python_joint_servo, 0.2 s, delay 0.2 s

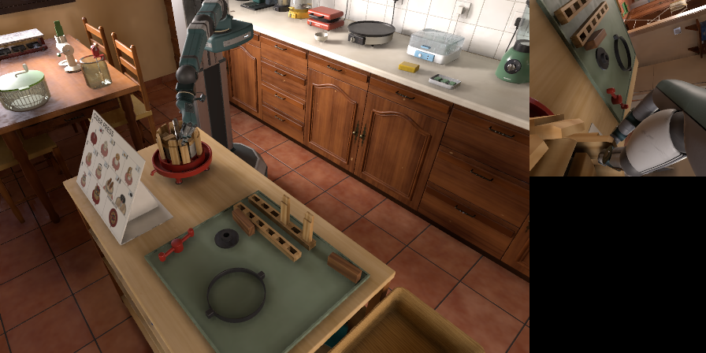R joints 54 81 25 25 -40, 546 -688 996, -14 -46 -87, 92 -39 6, 0, tips 15 37 125, 16 56 126, 7 45 66. Torso joints 748. Base. Camera 1485 -1342 1715, -50 59 -63, 77 63 -2
arm.servo_j([0.944, 1.421, 0.443, 0.434, -0.701])
arm.gripper.move(0.000)
arm.move_thumb(0.015, 0.037, 0.125)
arm.move_index(0.016, 0.056, 0.126)
arm.move_middle(0.007, 0.045, 0.066)
torso.move(0.748)
base.move(0.000, 0.000, 0.000)

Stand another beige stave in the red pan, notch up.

arm.gripper.move(0.004)
arm.move_thumb(0.015, 0.032, 0.125)
arm.move_index(0.016, 0.060, 0.126)
